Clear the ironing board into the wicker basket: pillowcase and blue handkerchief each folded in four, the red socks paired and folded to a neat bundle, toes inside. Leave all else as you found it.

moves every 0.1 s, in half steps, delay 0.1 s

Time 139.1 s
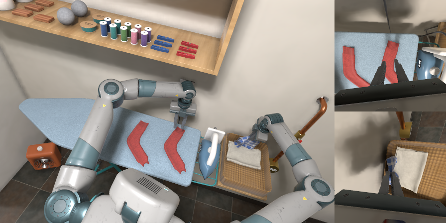C546 R652730425510594533474534410008e651666316 L541717425500600500599500490030e458645402

R478550440
R478550438
R480552440
R480552442
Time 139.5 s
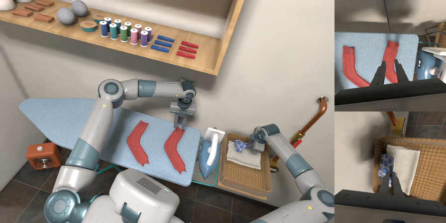C546 R649741414510594533474535410008e655670308 L541717425500600500599500490030e458645402

R482552445
R482550445
R484548449
R485540457500500500522
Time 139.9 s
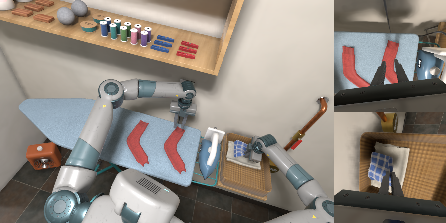C546 R647749406510594533474534410008e658674300 L541717425500600500599500490030e458645402

R488526471
hold
hold
hold
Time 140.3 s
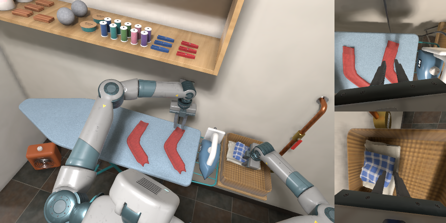C546 R645756399510594533474534410030e659676296 L541717425500600500599500490030e458645402

hold
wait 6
R496480494
R497462492
R495440488496500502500e498472502
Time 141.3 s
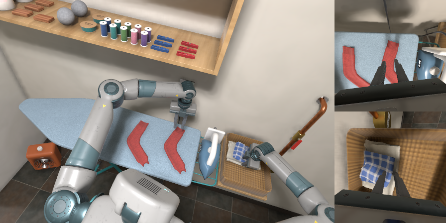C546 R644755399510594533474534410030e659676296 L541717425500600500599500490030e458645402

R495426488490500503500e495464510
R493408487484498505500
R489396485480496505500
R474388472476490504500
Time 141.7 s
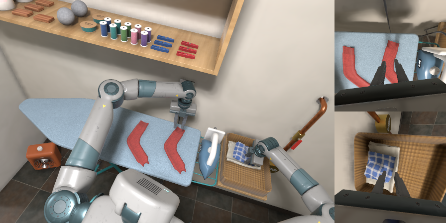C546 R644744398508595529474530408030e659671296 L541717425500600500599500490030e458645402

R461386459476484504500
R446386444478476502500
R436388437480472503500
R429392433480468503500
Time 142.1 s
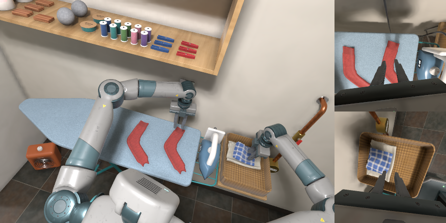C546 R639726392504599517481517403030e657664298 L541717425500600500599500490030e458645402

R425396433480466503500e487450509 L498498500
R412404434482462501500 L502500502
R400416439484458501500 L506502506
R383436450486452499500 L509504509500500502500
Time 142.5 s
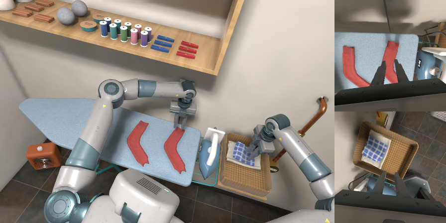C546 R627709381501600507499507400030e656656298 L541717425500600500599500490030e459645402

R373454459490448499500 L515506513
R364472468494446500500e474468550 L519508517502498504500
R359484474496444502500e470468556 L521510520502498504500
R357492478498444502500e465468564 L521510520502498504500
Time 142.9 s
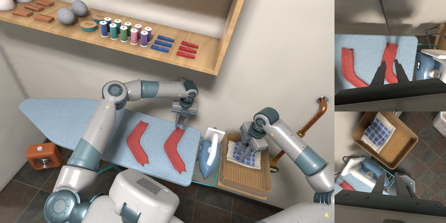C546 R608700374501600501528501404030e652650303 L544718427499600499599501490030e463647402

R355496482498444502500e461470571 L523510520502500504500
R355500484500444502500e454474579 L523510520502500504500
R355506488500442502500e448478587 L521510520502500504500
R361520502500436502500e445492594 L517508515
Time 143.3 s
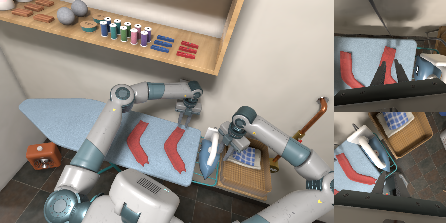C546 R587698371501600500553500415030e646644314 L547720430496600500599504491030e470649401

R370538519502432504500e443510600 L513504511
R385560540502428506500e445530600 L508502507
R400578555501428508500 L504500504
R415586564503430508500
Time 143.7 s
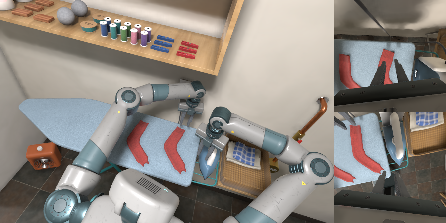C546 R563704373500600500583501445030e636643330 L551722433494600500599506491030e476651400

R425586563503434508500
R440570554504444506500
R453552541504458504500
R472530524504476502500
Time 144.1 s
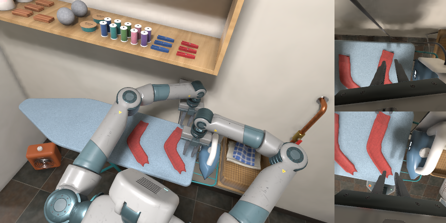C546 R550718383495600500598505480030e629653344 L551722434494600500599506491030e476651399

R485514509
hold
hold
R498498498500500500500
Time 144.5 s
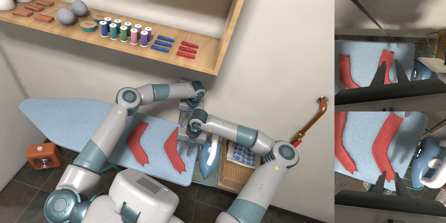C546 R547722386494600501599506491030e626657347 L551722434495600501599505491030e476651399

hold
R498506500 L498508498
R500520500500498500500 L498522498500498500500
R502542500e502522504 L498542498
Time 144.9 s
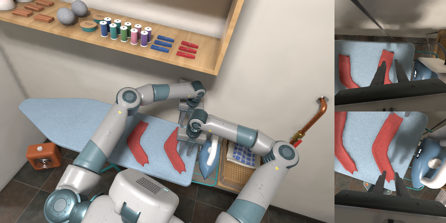C546 R547722386494600500599506491030e626657347 L551722434495600500599505491030e476652399

R504562498 L498562498500496500500
R504570498500498500500 L498570498
R502564498500498500500 L498564498
R502552498 L498552498
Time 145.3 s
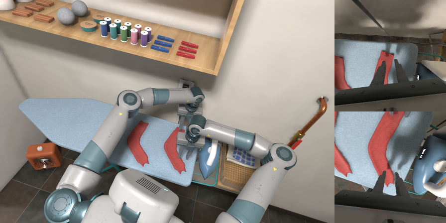C546 R548733386494600500600506492030e627662347 L551733434494600500600506493030e476656401

R500542498 L498542498
R498536498 L498536498
R498532498 L498530498
R498524498 L496524498
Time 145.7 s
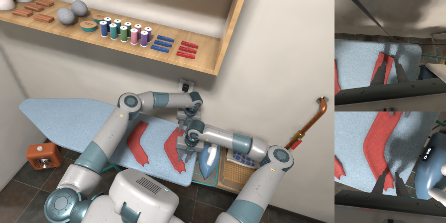C546 R548740386494600500600506493030e628667348 L551740434494600500600506493030e476661402

hold
hold
hold
R498508500500500500470 L498508498500500502490
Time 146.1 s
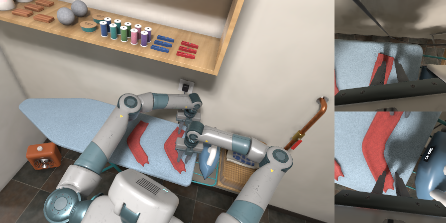C546 R548742386494600501600506493030e628668348 L551742433495600501600505493030e476662402

L498508498500500502490
L498508498500500502490
L496506498498500502490
L496506498498500500490
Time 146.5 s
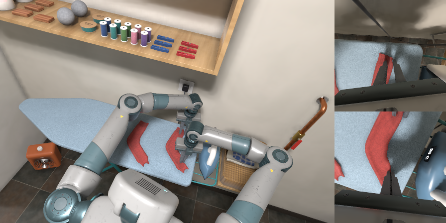C546 R548741386494600501600506493002e628668348 L551742433494600501600506493011e476662402

L498506498498500500495
L498506498500500500495
hold
hold
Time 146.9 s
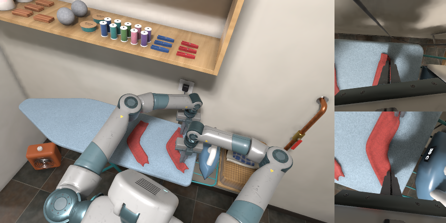C546 R548741386494600501600506493002e628668348 L551742433494600501600506493004e476662402

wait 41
R500508498
R498500498500500498500 L498498498498500498500
R496488498498500496500 L494486500498500496500
R492472499499500492500 L492470499499500492500
R488458499499500492500 L488456499499500490500
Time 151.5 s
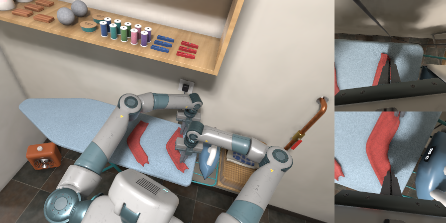C546 R548741386494600501600506493002e627668348 L551742433494600501600506493004e476662402

R486454499501500492500e475460514 L488452497499500490500
R488460497501500492500e481466511 L488460497
R494474498 L494474498500500496500
hold
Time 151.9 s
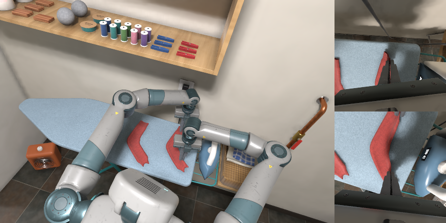C546 R546736386498600500600502493002e624662351 L550735434499600500600501493004e470658403

hold
hold
hold
R488482499 L488482499
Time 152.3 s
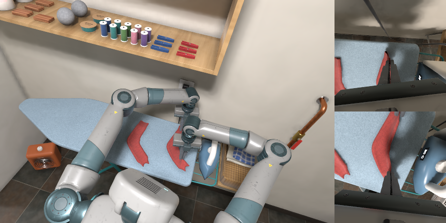C546 R546733386500600500600500493002e623661351 L549733434500600500600500493004e470657403

R478464500 L478464498
R464438501 L462438501
R450420502 L450420500e458454499
R438412504500498500500 L436410501500498500500e446446498
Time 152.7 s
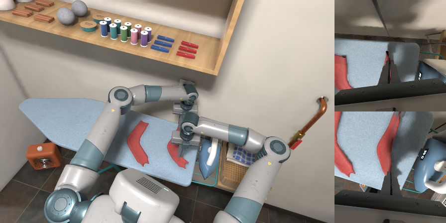C546 R543727387500600500600500493002e621658352 L546727434500600500600500493004e467655403

R425414505 L424412503
R409430506500496504500 L405428505500496504500
R395446509500496506500e419470540 L387446508498496506500
R383466510499494508500e413480544 L373466509499494508500
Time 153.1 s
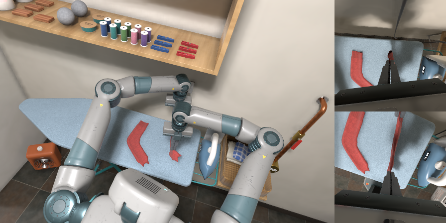C546 R530714388499600500600501494002e611649356 L533713435499600501600501494004e455645403

R375480511499494508500e407488546 L363482508499494508500
R371490511499492508500e405498545 L359490508499492508500
R371492511501492510500e403504543 L357494508499492510500
R371494511501492510500e401506539 L359492510499492510500
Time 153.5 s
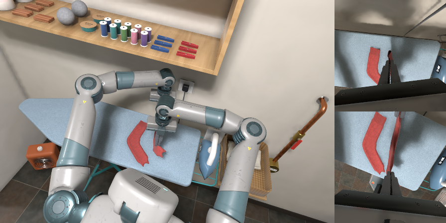C546 R509710390495600499600505498002e596646364 L510710436495600500600505498004e437642403

R371494511501492510500 L361492508499492510500
R373494511501492510500 L361492508499492510500
R377496511501492510500 L363496506499492510500e409502482
R395508509501494512500 L383508506499494512500e429504483
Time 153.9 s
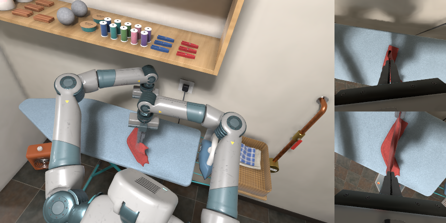C546 R488709392490599499599510503002e579646370 L487709438490599500599510503004e419641401

R417524506501496514500 L410524504499496514500
R458542503501498516500 L452542503499496516500
R494556502501498516500 L492554501499498516500
R524560500501500516500 L524560500499500516500
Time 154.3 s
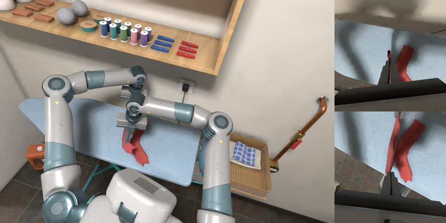C546 R475714393483599499598517505002e568651373 L472714439483599499598517505004e409642398

R544556499499500514500 L544558499501500514500
R552552500499500512500 L552552500501500512500
R556550498499500512500 L554548500501500512500
R552548500499500510500e573548487 L552546500501500510500
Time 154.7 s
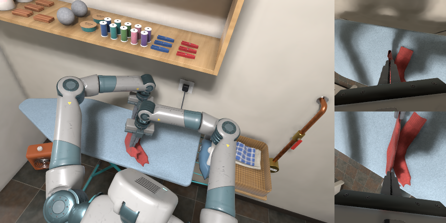C546 R480723394476597498597524505002e579660373 L478723440476597498597524505004e418646402

R550548500499500510500e569544485 L552548500499500510500
R548548499499498508500 L550546500499500508500
R546548499499500508500 L546546499499500508500
R544544499499500508500 L542542501502500506500
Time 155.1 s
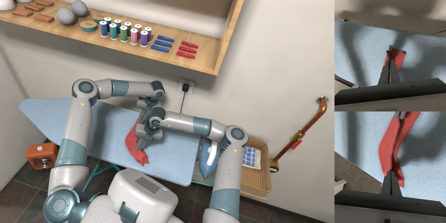C546 R490732394470595498595530505002e590667371 L487732440469595498595531505004e431650405

R536536499501500508528 L536538499502500506526
R524524500 L524524500
R512512499 L512512497
R504502498500500500500
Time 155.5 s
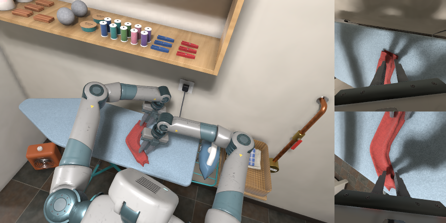C546 R495738394466594498594534505030e598674368 L493738441466594498594534505030e439655407

hold
R500498498 L500498498
hold
hold
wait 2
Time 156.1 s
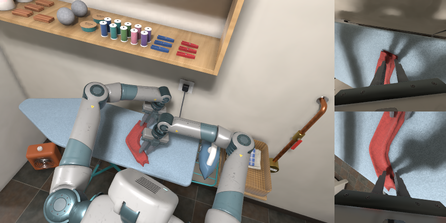C546 R496738394466594498594534505030e599674368 L493738441466594498594534505030e440655407

R502498496
L502498498
hold
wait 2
R518498499 L516496497e526500500
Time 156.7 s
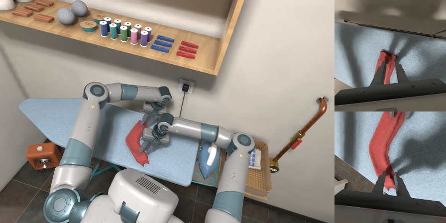C546 R496738394466594498594534505030e599674368 L493738441466594498594534505030e440655407

R534494500500500498500 L532492498
R546478499501500492500 L546476499501500492500
R546456499501500482519 L544456499501500482500
R532434496500506472500 L518432497502500470500
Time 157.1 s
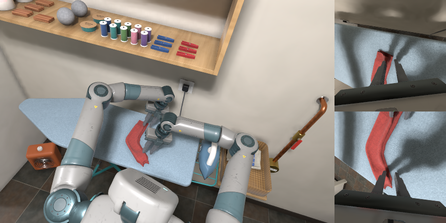C546 R501737395468595498595532505031e602673367 L499737441468595498595532505030e444654407

R515422493500514466500 L484420497503502464500
R501434484498528470500 L438428496502502468500
R494456477497542480500 L402446493500504478500
R494478474497550488500e474452500 L380466492499504486500e359492474
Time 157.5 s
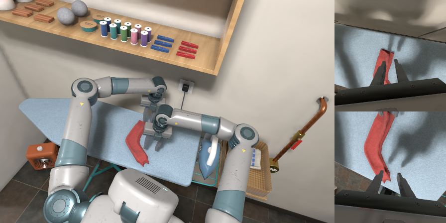C546 R504725393485599500599515496049e596660367 L495725441486599500599514505030e431649405

R494490474498554494500 L370476491499504490500e364496468
R492494473498556496500 L366480489
R490494471498556498500 L364480488498502494500
R490494471498556498500 L364480488498504494500
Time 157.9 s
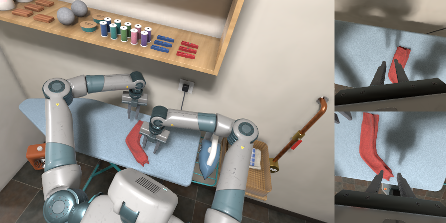C546 R503724390489599503594511469049e593652367 L476721440491600500600509503030e407648400

R492494471498556498500 L364480488500504494500
R492494471498556498500 L366480489500504494500e386516442
R492492471498556498500 L366480489500504494500e394516438
R492492473498554496500 L370480489498504494500
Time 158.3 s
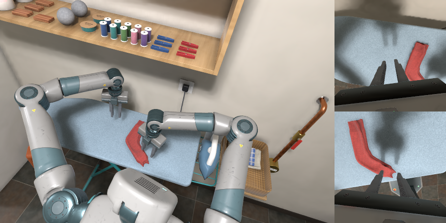C546 R501723385492600505577509437049e590647367 L450718438496600500600504501030e385650390

R492494473498552496500e474470498 L376482489498502494500
R493496479498542498500e478472496 L398484491500502496500
R495496484498532500500e482484499 L424488493500502498500
R499496490498518500500 L456492495
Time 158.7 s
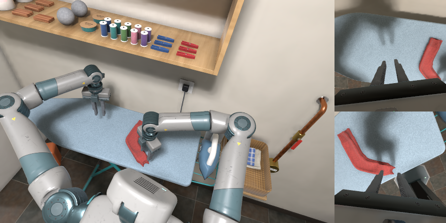C546 R499722381496600506558508419049e586642366 L432715437500600500600500499030e369654380

hold
hold
L500498498500500500500
hold
